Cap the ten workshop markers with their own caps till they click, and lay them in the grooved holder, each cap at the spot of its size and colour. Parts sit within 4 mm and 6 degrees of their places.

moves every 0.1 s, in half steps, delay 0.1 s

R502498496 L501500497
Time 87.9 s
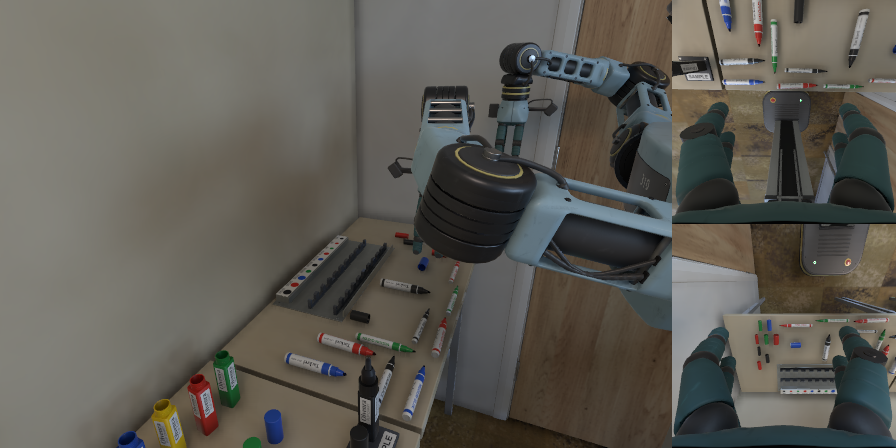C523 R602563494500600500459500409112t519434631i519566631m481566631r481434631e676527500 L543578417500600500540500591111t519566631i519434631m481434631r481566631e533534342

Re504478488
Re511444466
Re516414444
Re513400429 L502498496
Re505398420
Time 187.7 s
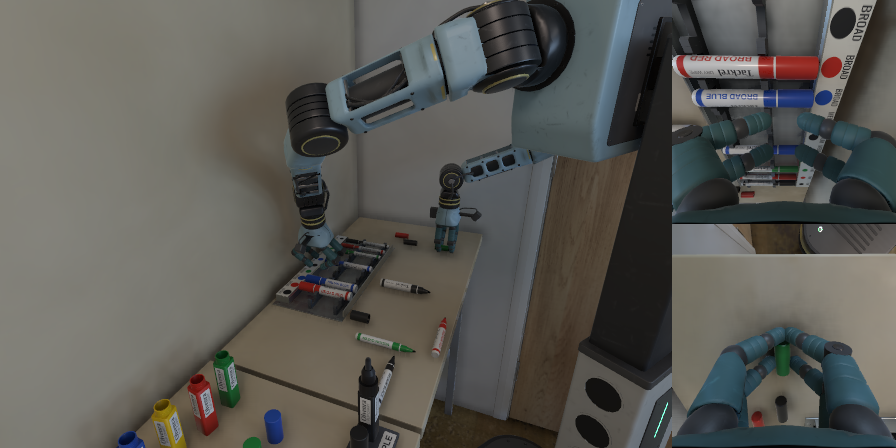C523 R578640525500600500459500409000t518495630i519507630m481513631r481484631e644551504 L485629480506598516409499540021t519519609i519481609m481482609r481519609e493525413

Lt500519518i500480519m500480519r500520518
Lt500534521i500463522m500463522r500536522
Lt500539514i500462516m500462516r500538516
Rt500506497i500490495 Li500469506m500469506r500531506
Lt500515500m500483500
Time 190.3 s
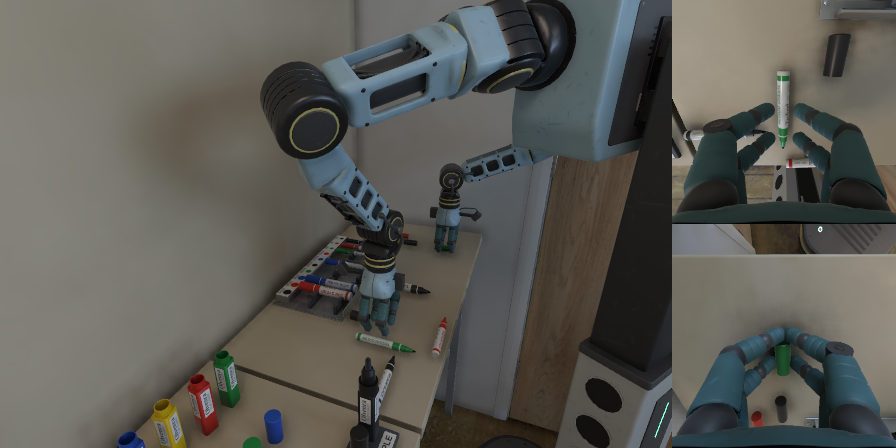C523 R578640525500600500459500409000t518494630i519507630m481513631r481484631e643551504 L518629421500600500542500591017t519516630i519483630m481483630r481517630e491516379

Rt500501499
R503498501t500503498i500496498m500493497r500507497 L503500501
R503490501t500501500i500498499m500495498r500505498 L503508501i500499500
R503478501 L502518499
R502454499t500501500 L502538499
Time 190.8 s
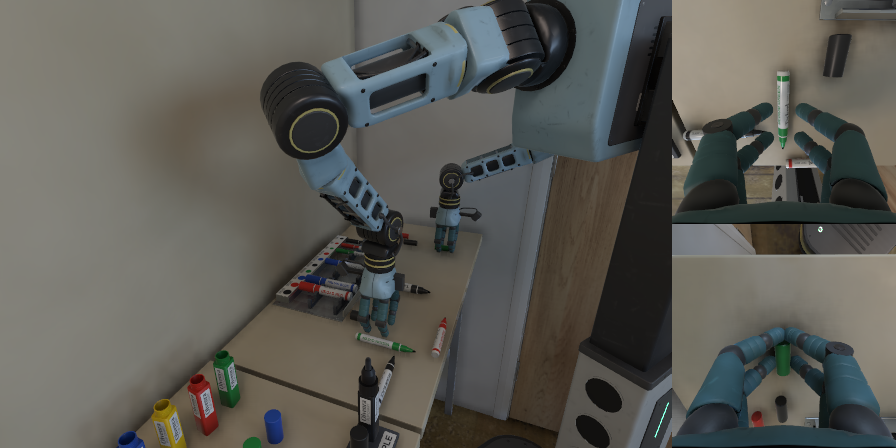C523 R578640525500600500459500409000t518494630i519507629m481513631r481484631e643551504 L518630421500600500541500591022t518520631i519481631m481480631r481520631e491517379

R502434499501498502500 L503554498t500496500i500505500m500505500r500494500
R497434495502490503500 L503554498
R492448491502480506500t500502499 L504542499t500496500i500505500m500505500
R483470485503466508500 Lt500496500i500505500m500505500r500494500
R477486479504456509500 Lt500496500i500505500m500505500r500494500
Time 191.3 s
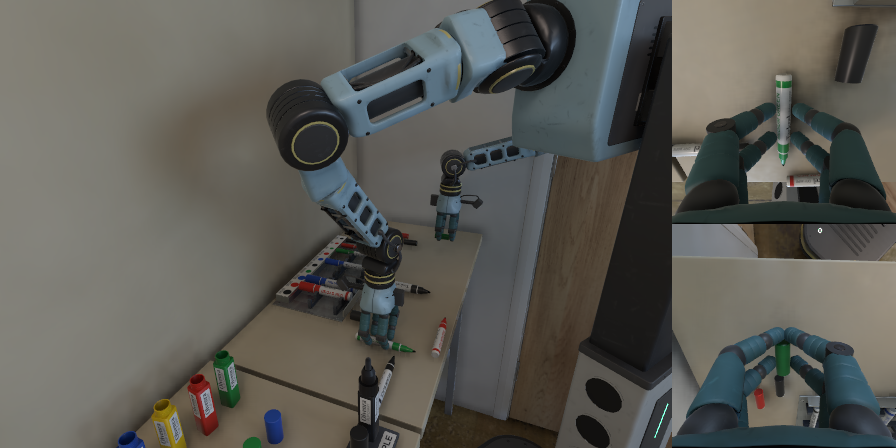C523 R577629525498600501463500407000t518494630i519507630m481514631r481484631e648549507 L518639421500600500541500591015t518516631i519485631m481485631r481515631e491522384

R470494477508448512500 L502502499t500500501i500501499m500501499r500499499
R469496475509444513500t500502500i500497500 Lt500485492i500526486m500526486r500474486
R469498475509442513500 Lt500470480i500544464m500545464r500456464
R468498473509444513500 Lt500461468i500551444m500551444r500449443
R468498473512444514500i500497499 L502490499t500463470i500550445m500550445r500450444
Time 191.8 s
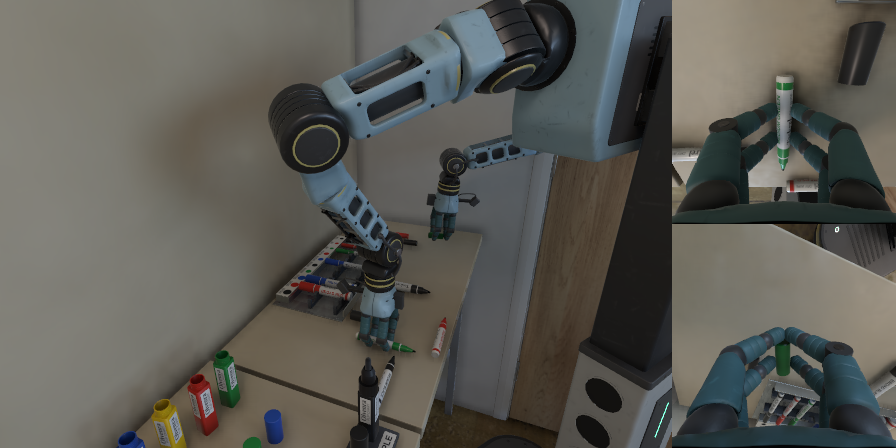C523 R571627520490599503497503400000t518494630i519508630m481514631r481484631e648548508 L518640421500600500541500591009t518513630i519487630m481487630r481512631e491523385

R468498473513444513500 L502478499t500464472
R468498473515444512500 L503452501r500451445
R505500504496512498500 L500506500500500500500t500478484i500542456m500539459r500459456
R516500513 Lt500481488i500539462m500536467r500460462
R520500516491534494500 Lt500484491i500537468m500533473r500463468
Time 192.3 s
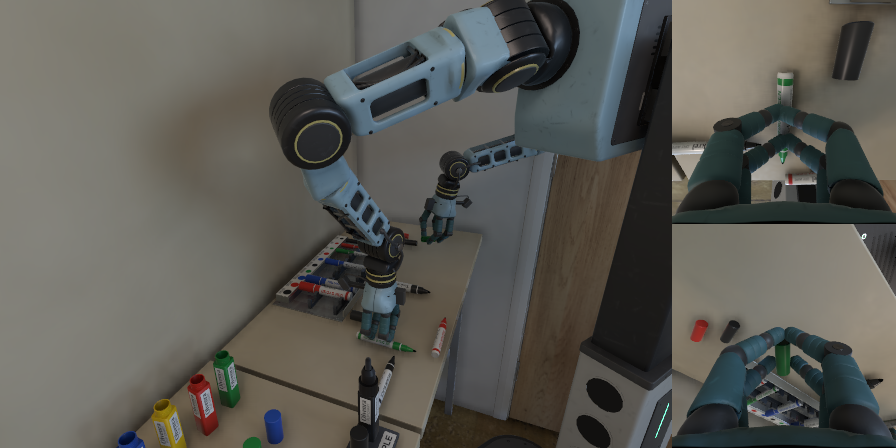C523 R565627516481598506530511405000t518494631i519507630m481514631r481484631e647548508 L519638421501600500541499591000t518502623i519494628m481497625r481506627e491522384

Lt500486493i500534473m500530477r500466473
Lt500488495i500530478m500526482r500470478
Rt500503499 Lt500491496i500525483m500522486r500474483
Lt500510506i500493503m500491505r500508503
Lt500507506m500494505
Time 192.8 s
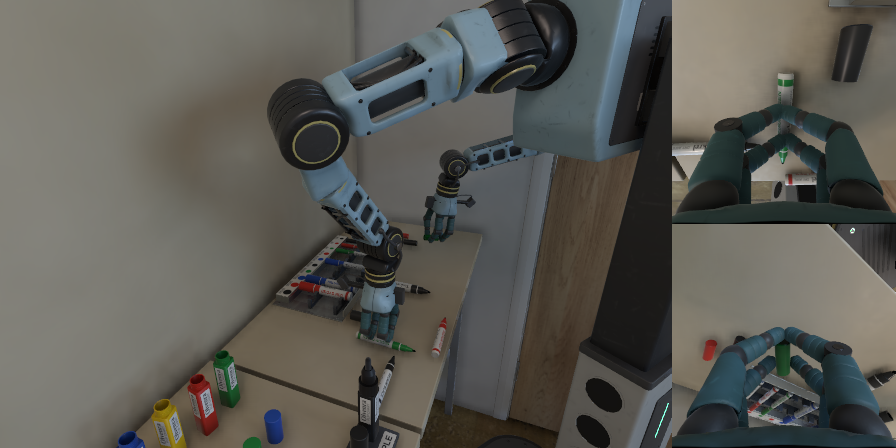C523 R567627518485599504516507402000t518494631i519507630m481514631r481484631e648548508 L518638421501600500541499591000t518504625i519494628m481497626r481506628e491522384

L500502500t500510505i500492502m500489505
Ri500496498 L500490500m500488505r500504501
Rt500502499i500497498 L501472502t500509501i500491501m500483504r500508501
L502444499t500507500i500493500m500485502
Ri500497499 L503434498m500493500
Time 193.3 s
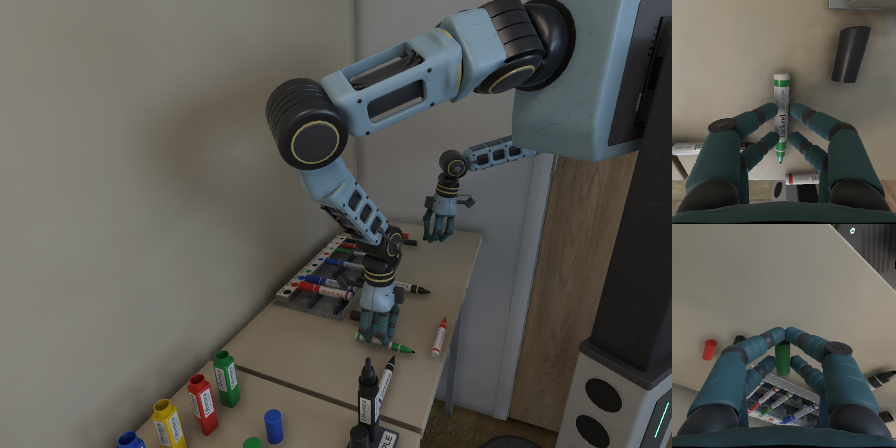C523 R567627518485599504516507402000t518495631i519508630m481514631r481484631e648548508 L518636421500600500541499591013t518515631i519485631m481485631r481514631e491521383

L503452498m500500499
L503480501501502502500i500499500
L501504502499504503500
L501514502
Lm500501500
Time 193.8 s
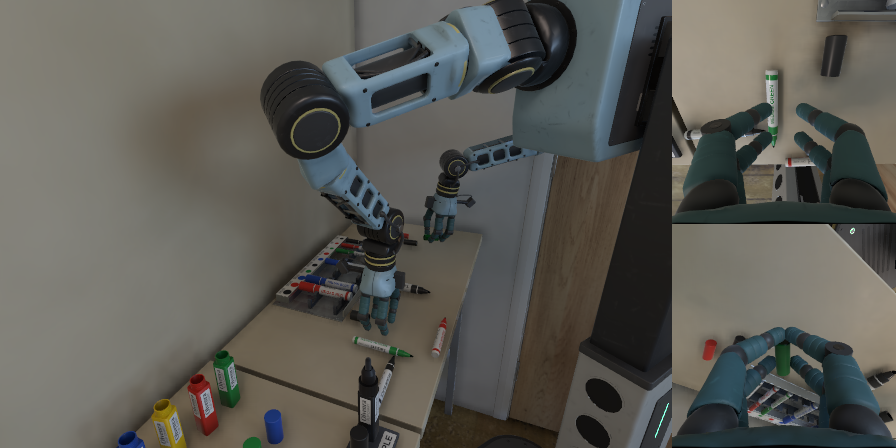C523 R567627518485599504516507402000t518495630i519508630m481514631r481484631e648548508 L518629421500600501542499591024t518520631i519480631m481479631r481520631e491516378

L502506499
hold
hold
hold
L501498497
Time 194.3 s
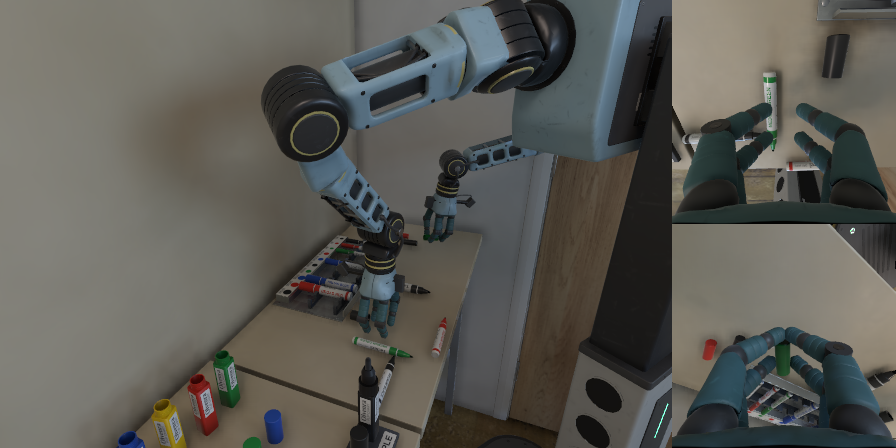C523 R567627518485599504516507402000t518495630i519508630m481514631r481484631e648548508 L518630421499600501543500590024t518520631i519480631m481480631r481520631e491517379

L498498494
L495496484
L492498477
L493500476
L494502480
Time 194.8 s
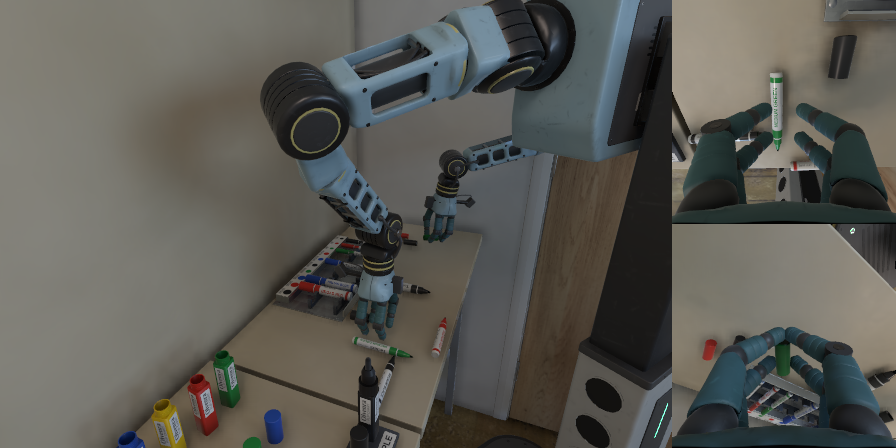C523 R567627518485599504516507402000t518495630i519508630m481514631r481484631e648548508 L517630419499600501543500590024t518520631i519480631m481480631r481520631e491516378

hold
hold
hold
hold
R503498498499500498500 L502506499
R501498494499498498500 L502518499
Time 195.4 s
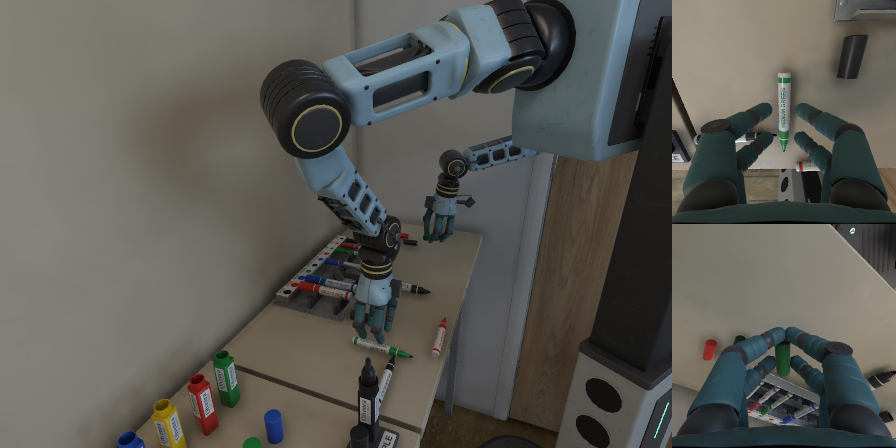C523 R567627518485599504516507402000t518495630i519508630m481514631r481484631e648548508 L516630417499600501543500590024t518520631i519480631m481480631r481520631e492516376

R500496488497494495500 L502538499
R498494482496490493500 L502556499
R497494478493486490500 L503554501
R495492474493484490500 L502542499t500496500i500504500m500505500r500494500
R494492473492482488500 L502522499
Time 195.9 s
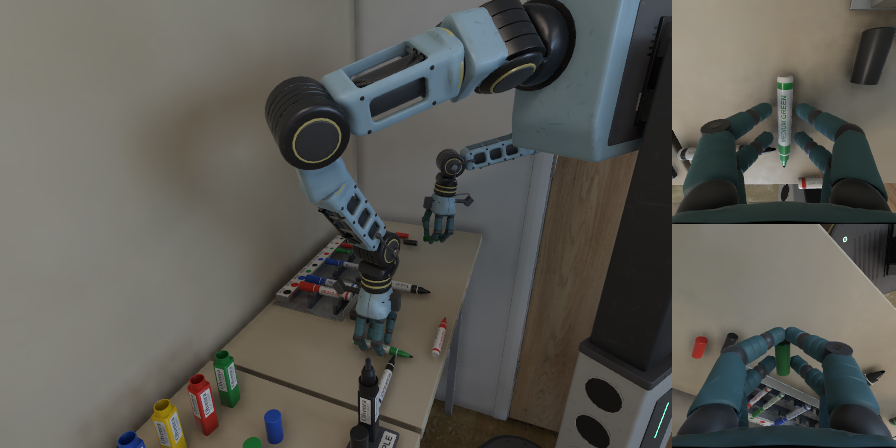C523 R567627515489599501522503402000t518495630i519508630m481514631r481484631e646548508 L516639417499600500543500590023t518520631i519480631m481480631r481520631e492521381

R496492472492482488500 Lt500496500i500504500
R496492472492482488500 Lt500495500i500504500m500504500r500495500
R493492471492482488500 Li500504500m500504500r500495500
R493492471492482488500 Lt500495500i500504500m500504500r500495500
R492492469491482489500 Lt500501500i500499500m500504500r500495500
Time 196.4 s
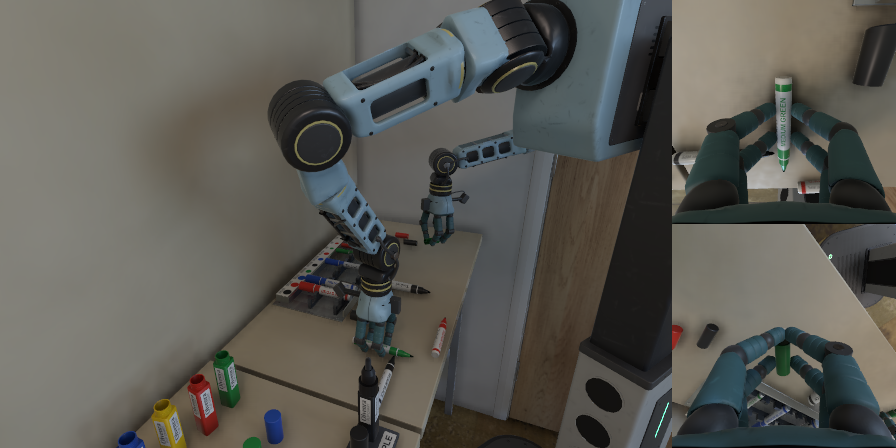C523 R566625509497600495534496406000t518495630i519508630m481514631r481484631e641547507 L516640417500600501543500590013t518514631i519485631m481485631r481515631e492522382

R493492471491482489500 Lt500499499i500502499m500501499r500498499
R493492471491482489500 L501506497t500482491i500526486m500525487r500474486
R493492471491482489500 L501498497t500467479i500545465m500544466r500456465
R493492471491484489500 L502484499t500461468i500551445m500550446r500450446
R493492471489484491500 L503456501t500462469i500550446m500550447r500451448
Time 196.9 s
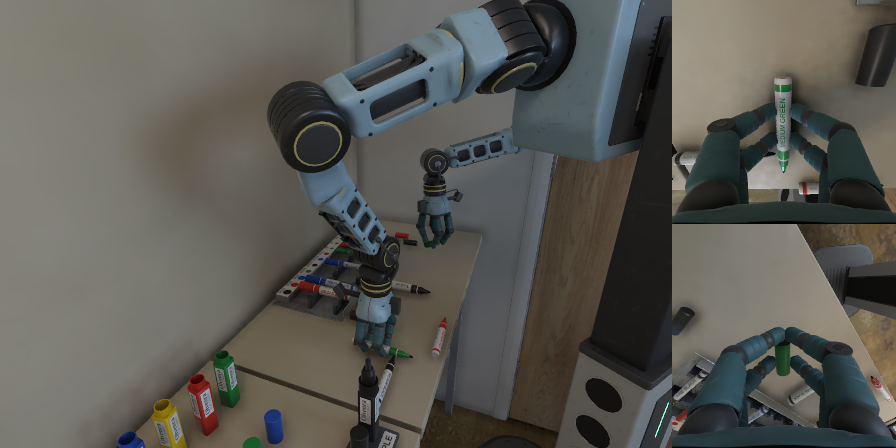C523 R564624503506599488545487412000t518495630i519508630m481514631r481484631e635546506 L516640417499600500543500590008t518511630i519487630m481487630r481512630e492522382

R496492472489484491500 L506432506501496502500t500463470i500550446
R497492471489482491500 L518428527504480502500t500463471e497466481
R497492471490482492500 L530440557508458504500
R496492472488482493500 L546456599514430507500
R494492473487482492500 L561466632520406508500
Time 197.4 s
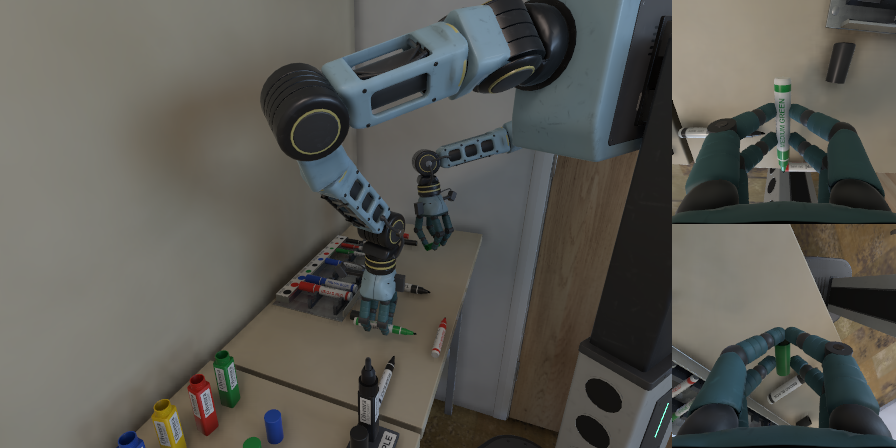C523 R563622497514597482554477419000t518495630i519508630m481514631r481484631e628545503 L518629422497600503531498595008t518511629i519487630m481487630r481511630e491517378

R494494473487484492500 L571472659525390510500
R492494469487484492500 L579474668530382506500e517582613
R491494468488484493500 L582474664533386502500e528582616
R488492467488486493500 L577476650533396500500
R490494473492488496500 L561480615526422500500
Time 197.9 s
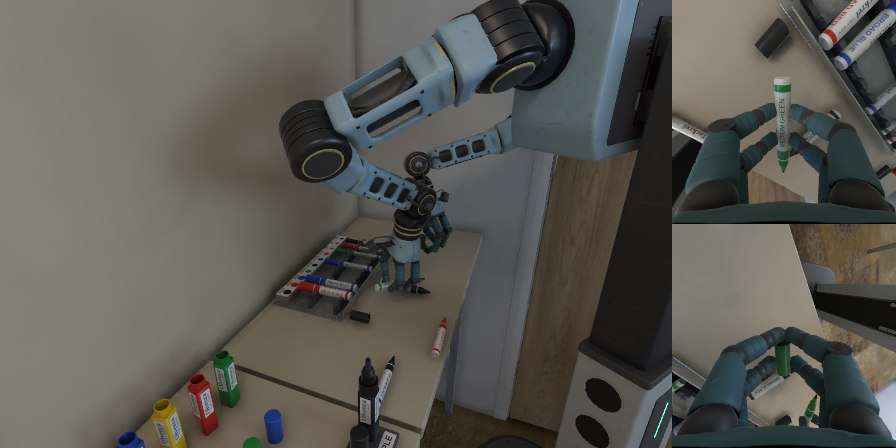C523 R561621492522594476561467428000t518495630i519508630m481514631r481484631e622544500 L532624454486598514458481589008t518511629i519487630m481487630r481511630e493530397

R492494481 L542488575519450500500
L523494538512474500500
R501498494
hold
hold
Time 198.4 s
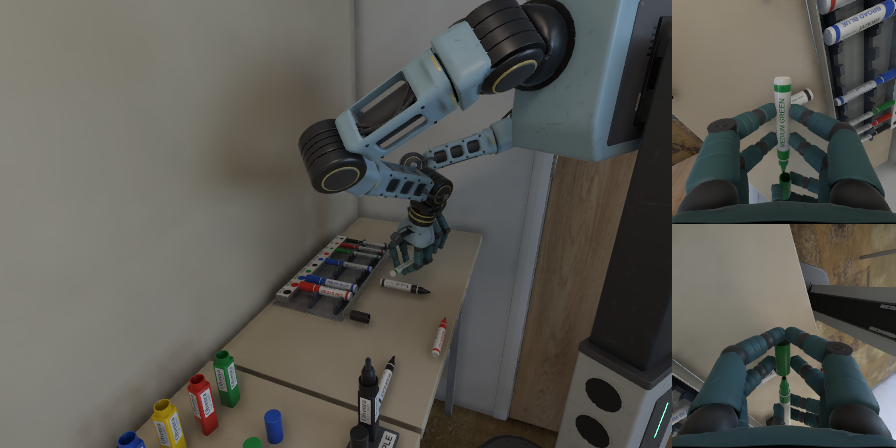C523 R559621489525593474564464432000t518495630i519508630m481514631r481484631e618544497 L538622467481596520434472570008t518511629i519487630m481487630r481511630e498538408

L502498499
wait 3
R506500501
hold
Lt500464472i500550445m500549446
hold
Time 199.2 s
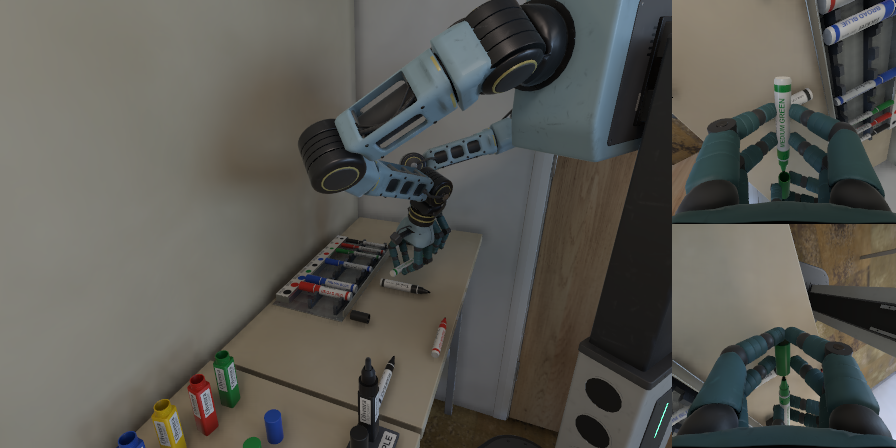C523 R560621489525593474564464431000t518495630i519508630m481514631r481484631e618544497 L538622467481596520434472570008t518511629i519487630m481487630r481511630e498538407

hold
R502498496 L503500501
R501500494 L505500504498502501500
R496500491 L510498508
R491500487498500501500 L515498512
R487500484495502503500 L519498514
R486500483493504507500 L519500514
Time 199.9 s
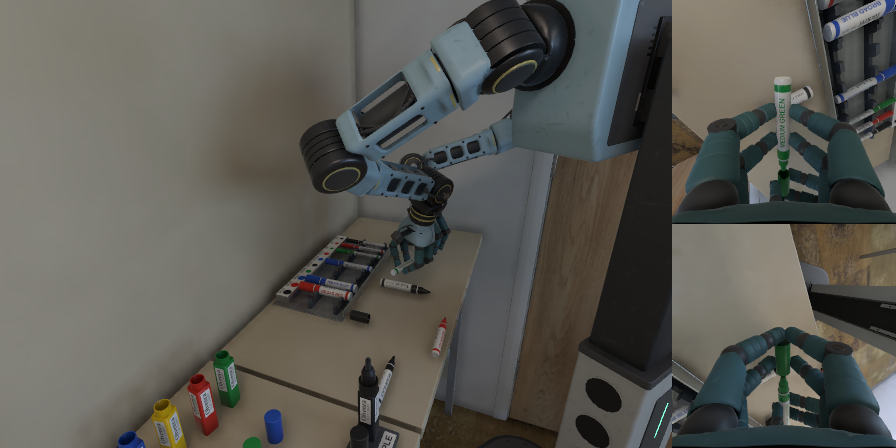C523 R559621488525593474563464431000t518495630i519508630m481514631r481484631e618544496 L539622468481596520435473571008t518511629i519487630m481487630r481511630e499539409

R490500485491506511500 L518498512
R494500487491506511500 L515498512
R492502488 L516498513
R490500485496502505500t500504499i500494498m500493498r500507498 L519500514
R487500484t500507497i500489496m500488496r500512496 L516500513
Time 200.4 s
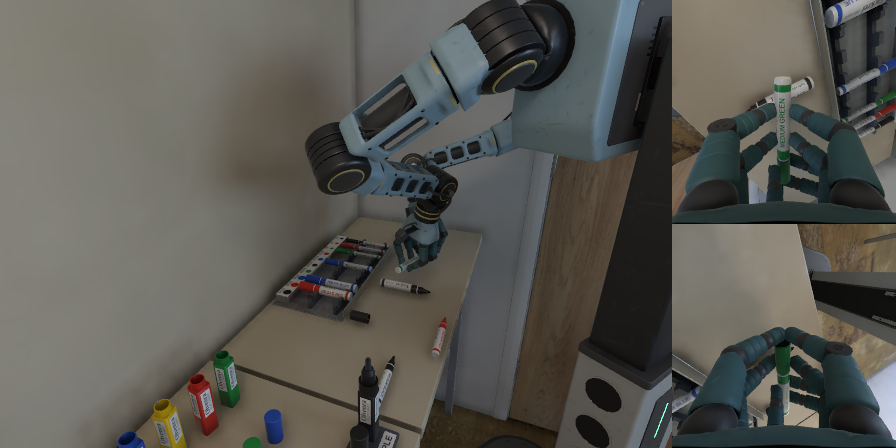C523 R556621485519593468563464431000t518495630i519508630m481514631r481484631e618545496 L542622471481596519435473571008t518511629i519487630m481487630r481511630e501540412

Rt500508497i500488495m500487495r500514495 L517498511
R489496483 L517496511t500463471i500550447m500549448
Rr500513495 L515496509
R496494491t499507496i500488494 L511496505
R502494496 L506496501
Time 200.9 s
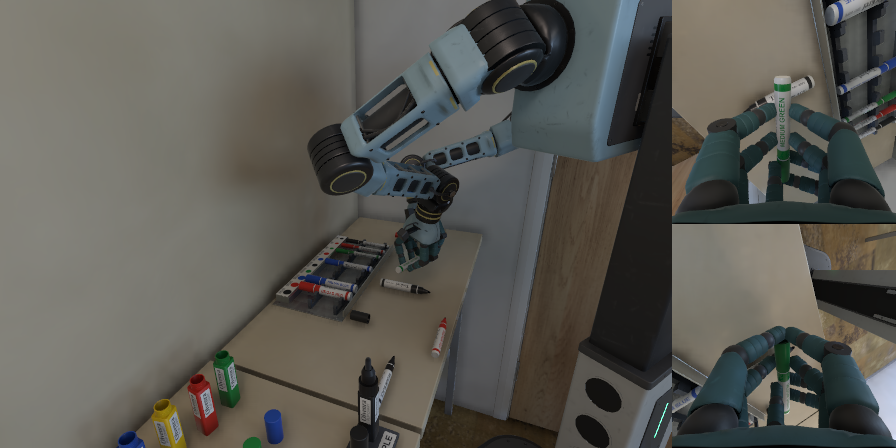C523 R556622485519593469563464431000t520495631i519507631m481513631r481484631e618545495 L542622471480596519435473571008t519511629i519487630m481487630r481511630e501541413

R507494500 L499496496
R511496505 L494496492
R511498505498500501500 L494498492
Rt500506498i500491496m500490496r500511496
Rt500506497i500490495m500488495r500512495 L497500495500500500500
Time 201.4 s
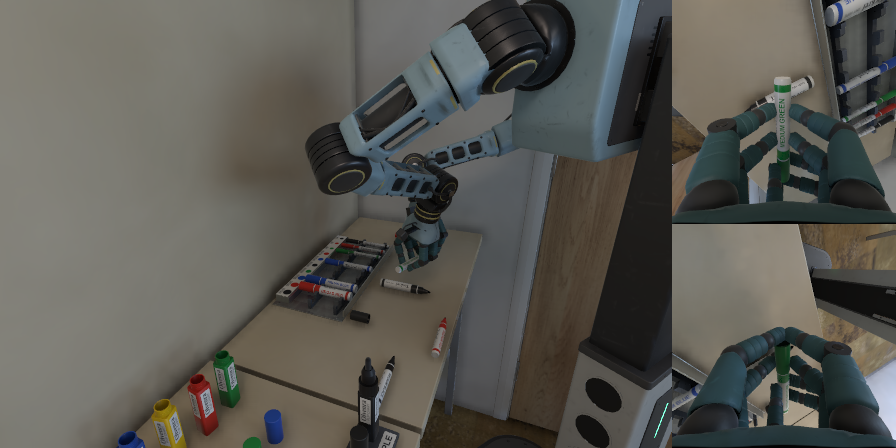C523 R557621485517593468564464432000t519496630i519507630m481513631r481484631e619545497 L542621471481596520435473571008t518511629i519487630m481487630r481511630e501540411

Rt500507497i500489495r500513495
hold
hold
R512494511t500505498i500491496m500490496r500511496
R519488521t500496500i500501499m500497498r500505498
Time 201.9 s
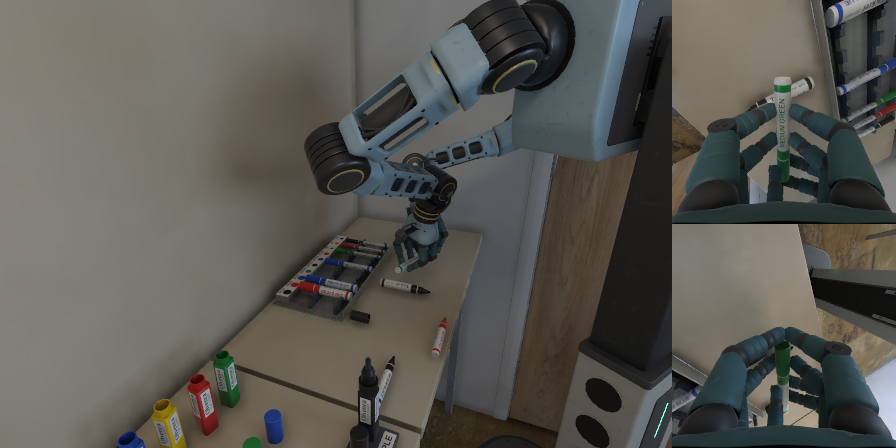C523 R557621485517593467564464432000t519495630i519507630m481513631r481484631e620545497 L542621470482596520435473571008t518511629i519487630m481487630r481511630e500540411

R524472532t500486501i500511501m500506500r500497500
R523460538t500484501i500515501m500509500r500494500
R514460529m500510501r500493501
R508470519m500506500
hold
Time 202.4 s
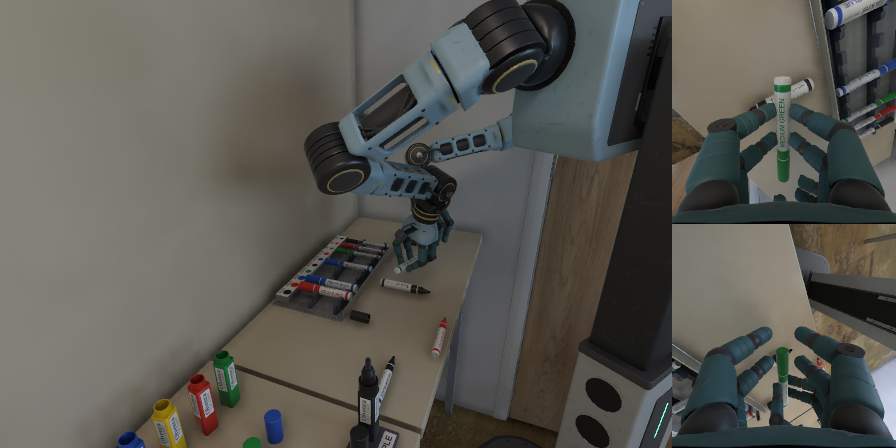C523 R560616491517593467564464432024t519480631i519520631m481521631r481479631e624544502 L541622470481596520435473571008t518511629i519487630m481487630r481511630e500540411

Rr500499500
hold
hold
B500500501
B501498510
B504494526
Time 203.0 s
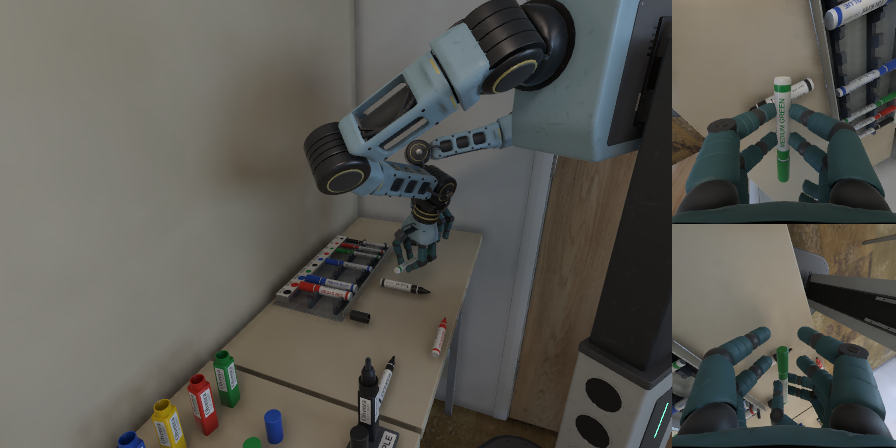C523 R560614492518593467564464432027t519479631i519522631m481522631r481478631e624543503 L541622470481596520435473571008t518511629i519487630m481487630r481511630e500540411

B507489544
B509486558
B510484566
B511484566
B510486560
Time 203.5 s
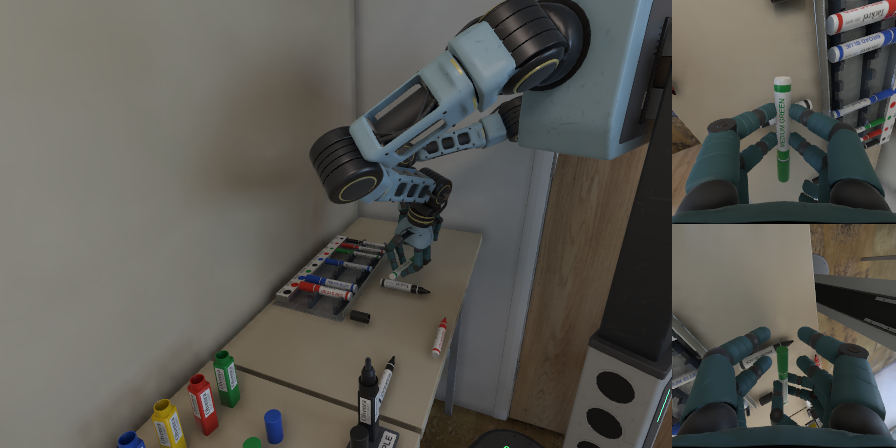C523 R551615488523593470573464443027t519479631i519522631m481522631r481478631e613543509 L536622464478596517425473560008t518511629i519487630m481487630r481511630e505540398

B507489547
B504493531
hold
R503498498
hold
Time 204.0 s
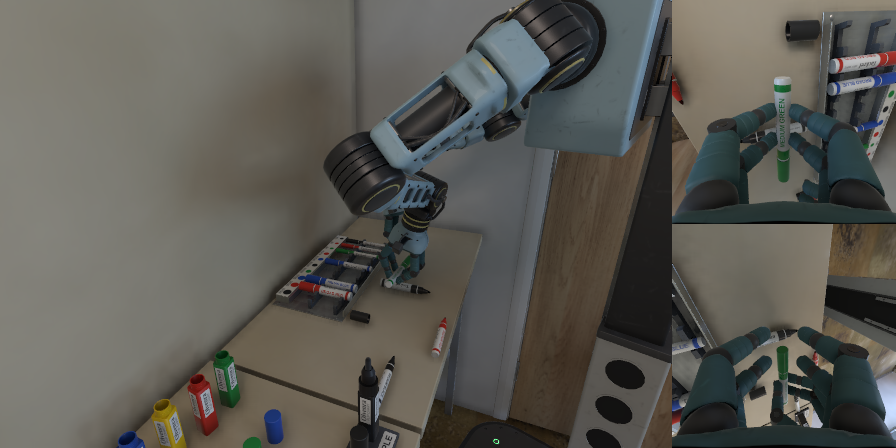C523 R543615483527593474581464454027t519479631i519522631m481522631r481478631e601543513 L532622457476596513417473548008t518511629i519487630m481487630r481511630e510540388

hold
hold
R502502513503506501500 L498498504501492497500
R503504529507516500500 L489494509502482496500
R502510565516536499500 L471490521503454491500
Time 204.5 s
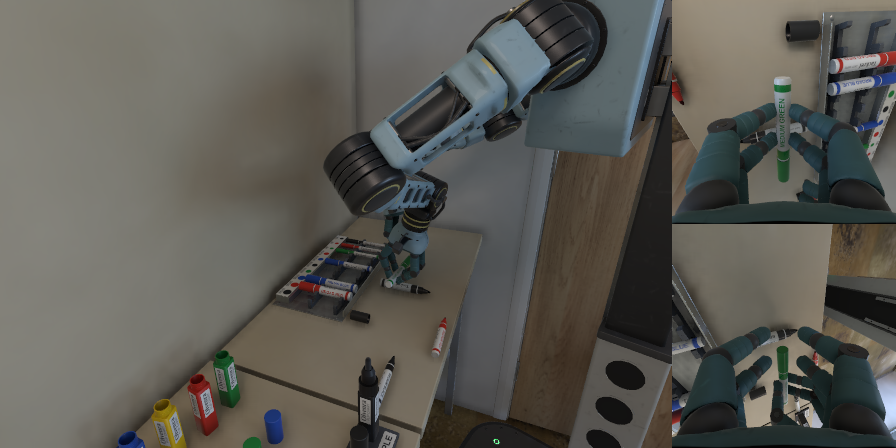C523 R543615484527593474581464453027t519479631i519522631m481522631r481478631e601543513 L531622457476596513416473548008t518511629i519487630m481487630r481511630e510540388

R501516595525554498500 L452488536503424486500
R501518603525558498500 L435490550502396482500
R501514588521548498500 L423496558502380482500
R503508555514530500500 L418504561502372484500e517518563
R503504527 L417512559500370488500e522518577
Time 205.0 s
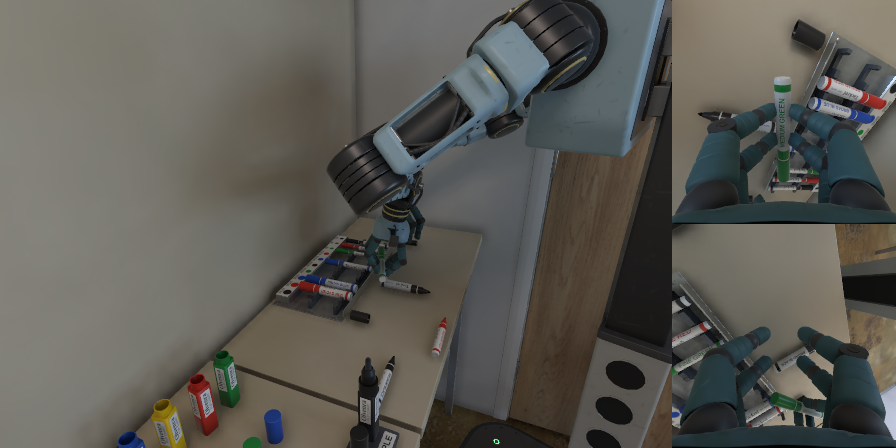C523 R543618500520596479561471427027t519479631i519522631m481522631r481478631e605542518 L522620464481598504402481499008t518511629i519487630m481487630r481511630e512542393

R502500506 L418522561498370494500
L420532557496374498500
L434536548496392501500
L449536539497416502500
L469534523497448502500
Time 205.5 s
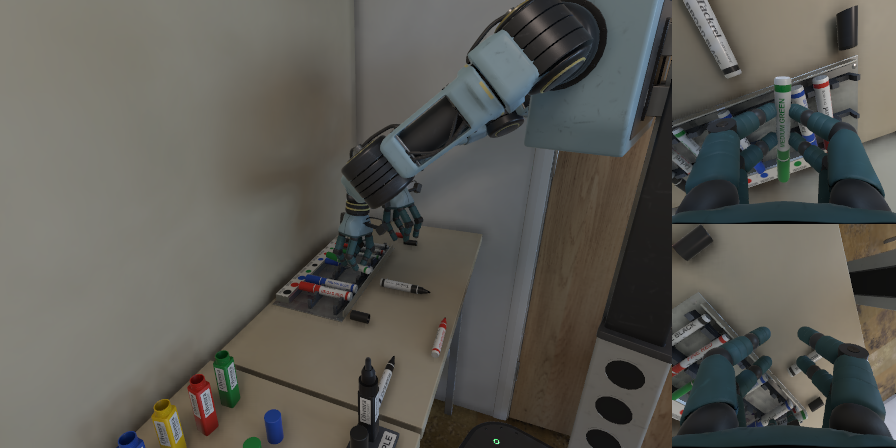C523 R543618503519596482557474422027t519479631i519522631m481522631r481478631e605542519 L505625476491599488439485422008t518511629i519487630m481487630r481511630e518546410

L482536512
L491542504
L494546502t500470480i500544464m500543464r500458464
L496540501t500489495i500518492m500518492r500482492
L497528499t500501500i500499500m500499500r500501500
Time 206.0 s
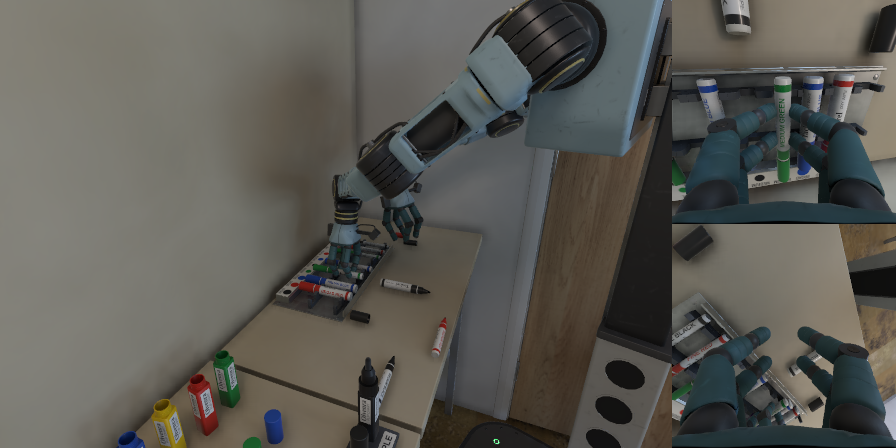C523 R543618503519596482557474422027t519479631i519522631m481522631r481478631e605542519 L500634479494599485458484411008t518511629i519487630m481487630r481511630e524546421

L500514500501500502500t500503500i500497500m500497500r500503500
L502504499t500504500i500496500m500496500r500504500
hold
Lm500499500
Lt500502500m500499500r500502500
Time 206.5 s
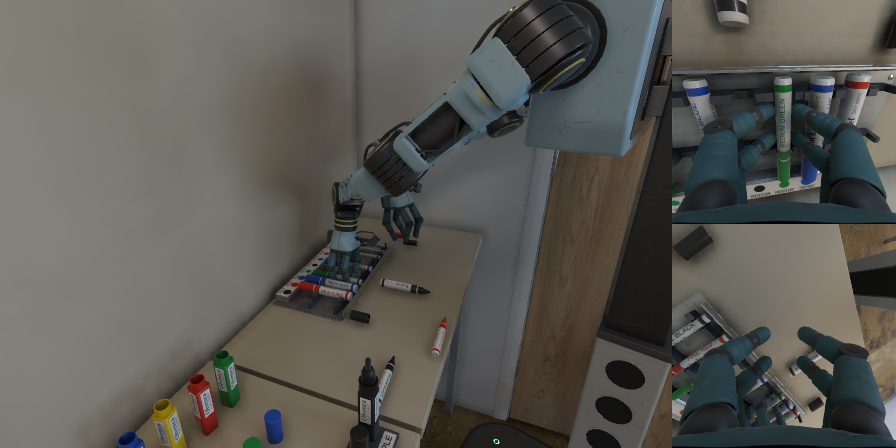C523 R543618503519596482557474422027t519479631i519522631m481522631r481478631e605542519 L500637480493599485458484411017t518515629i519482630m481483630r481516630e526547424

Lt500503501i500499500m500498500r500503500
Li500499500
Lt500503501i500499500
Lr500502501
hold
L501498494
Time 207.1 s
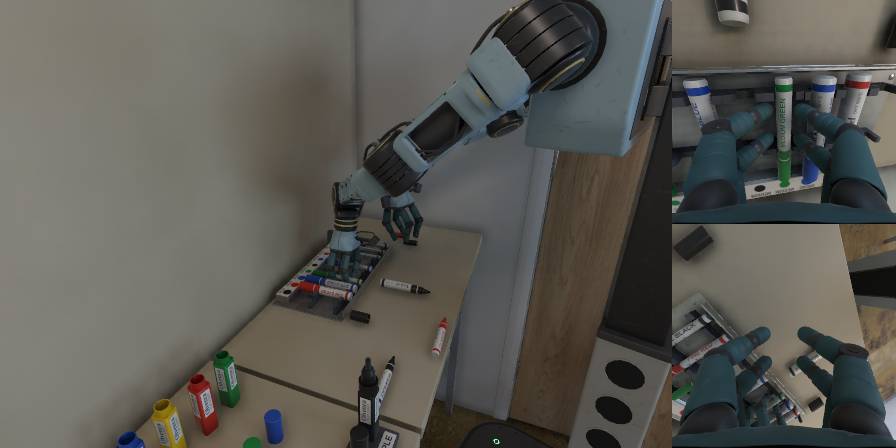C523 R543618503519596482557474422027t519479631i519522631m481522631r481478631e605542519 L500637480493599485458484411021t518518630i519481631m481480631r481519630e526547424

R502498496 Lt500503501
hold
Lr500502500
hold
Lt500504501
Lr500503500
R504498502500504500500t500501500i500499500m500499501r500501500 L499492496
R507496510503512501500 L501478497r500503501
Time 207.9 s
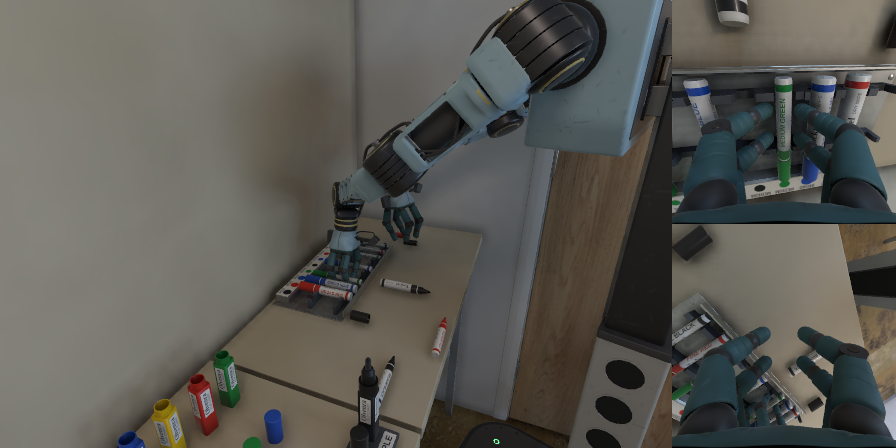C523 R543618503519596482557474422027t519479631i519522631m481522631r481478631e605542519 L500637480493599485458484411021t518518630i519481631m481480631r481519630e526547424

R516500535511532502500m500499500 L503458501
R531506568521560503500 L505436504500502500500t501503501r500501501
R544520603529588505500 L509434499499514498500t501500500r500499500
R556534626533610507500 L511450483499532496500t500498500
R558548632531614511500 L514472462498562489500
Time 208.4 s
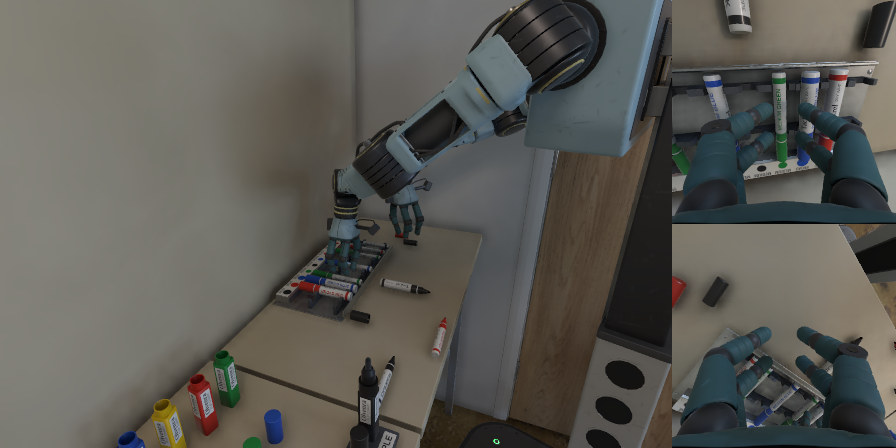C523 R547620515512598487526485405026t519479631i519521631m481521631r481479631e612543524 L500628480493599486455484412025t519522631i519481631m481480631r481521631e522545419

R553552621528606513500 L516486437497592485500
R541548591520582513500 L517492420495614482500
R526532555513552508500 L517494410495626482500
R514518524506526506500 L518494407495632482500
L518496407495634482500
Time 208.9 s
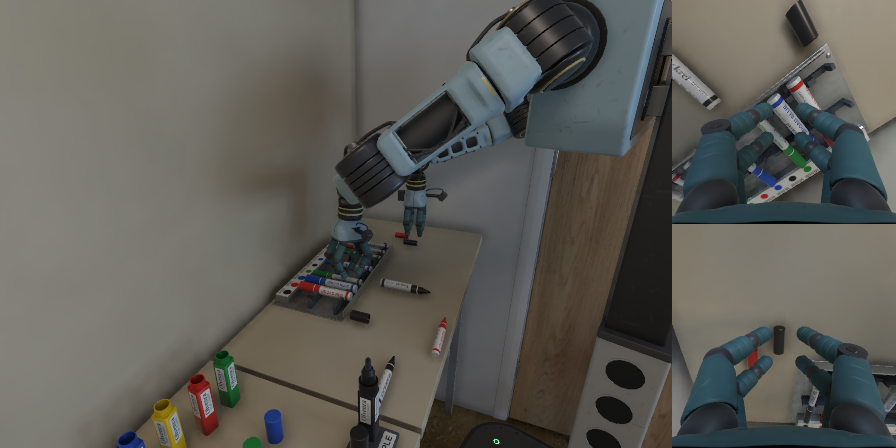C523 R555629535501600499467499406026t519479631i519521631m481521631r481479631e626546529 L503625467493599488408489461023t519520631i519481631m481480631r481520631e514544404

L518496407495634482500
L518496407496634483500
L519494409496634483500m500500501
R502498499 L519496409496634486500
L519498409496634486500
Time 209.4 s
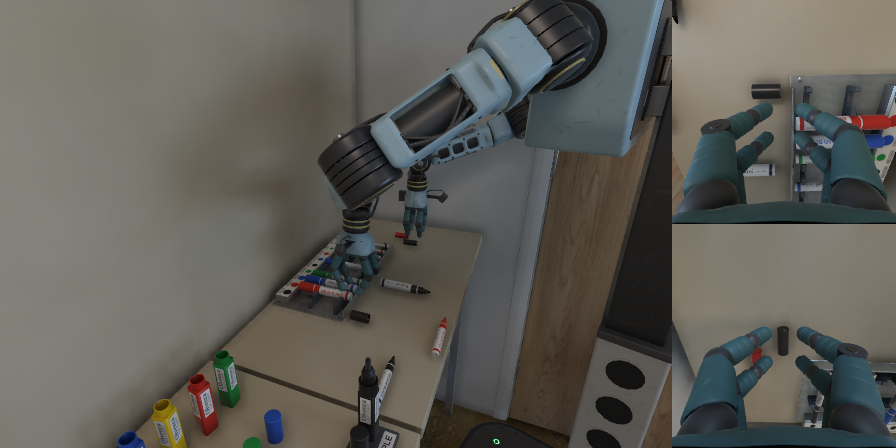C523 R556630536500600499464499407026t519479631i519521631m481521631r481479631e627546529 L506624448495599491415500552023t519520631i519481631m481480631r481520631e509537386

L519500409497634488500
L519502409498634487500
L519504409498634487500
L519506409500634488500e502456441
L519508409499636491500
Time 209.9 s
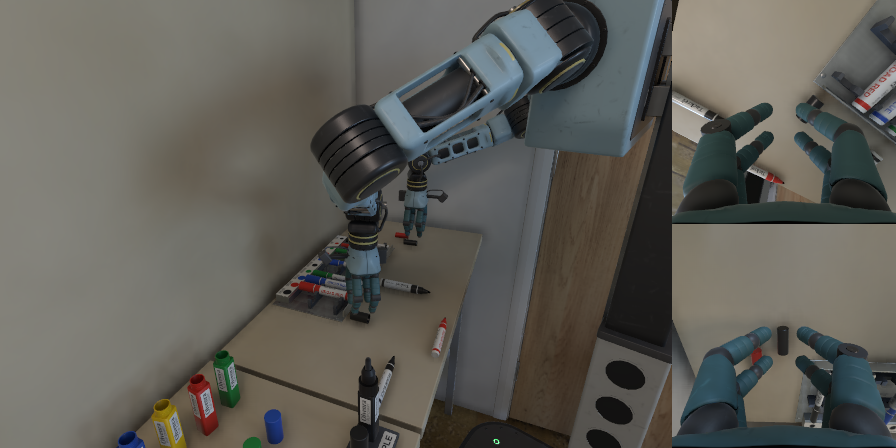C523 R556630536500600500464499407026t519479631i519521631m481521631r481479631e627546529 L510625430497600494492506600023t519520631i519481631m481480631r481520631e508529371

L519510409499636491500
L519510409499636491500
L519510409500634493500
L517510410503634493500
L519512409501634494500
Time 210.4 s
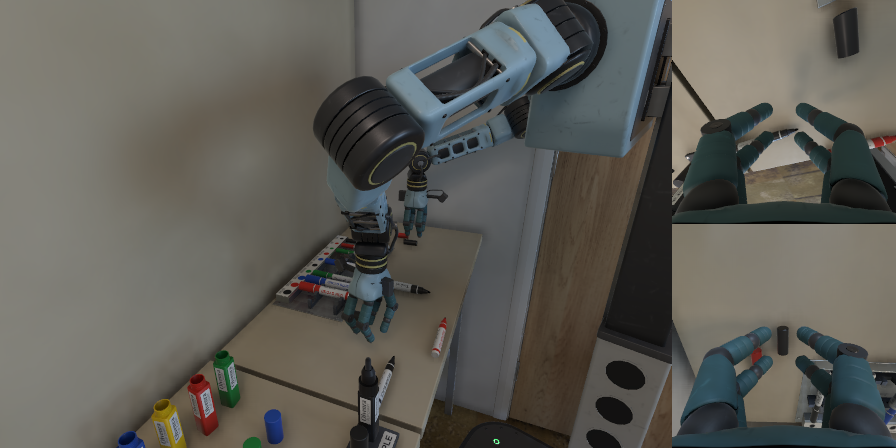C523 R556630536500600500464500407026t519479631i519521631m481521631r481479631e627546529 L513627412498600497576504564023t519520631i519481631m481480631r481520631e510521359

L519512409501636494500
L519510416502628496500
L517508424502614496500
L512506442502588499500
L509504463502556499500
